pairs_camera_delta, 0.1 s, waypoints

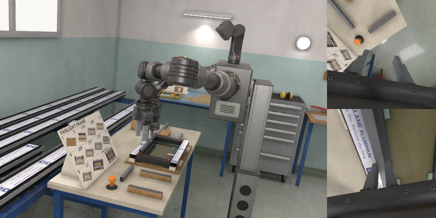R -91 190 1969, -10 95 28, 96 17 -22, 15. L -98 117 1371, -10 96 25, 46 27 -84, 54. Base. Camera 1593, 11 -96 -25

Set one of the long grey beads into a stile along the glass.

R: position x=-1 y=+0 z=-3 grip=-15 | L: position x=+0 y=+0 z=+1 | base forward=+0 left=+0 turn_left=+0.0
